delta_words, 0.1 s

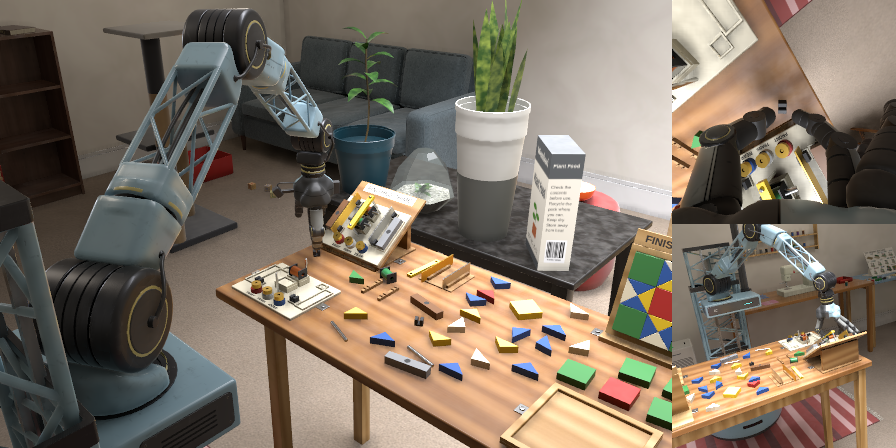R -69 700 1464, -1 100 3, -15 -4 99, 22, tips 0 -24 176, 30 125 156, 0 21 178, -30 123 159. Base. Camera 754, -1 41 91, 100 2 0

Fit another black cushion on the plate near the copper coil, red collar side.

R right 1 down 8 tipaway 0 open 1t500500500i500500500m500500500r500502499 B500500500
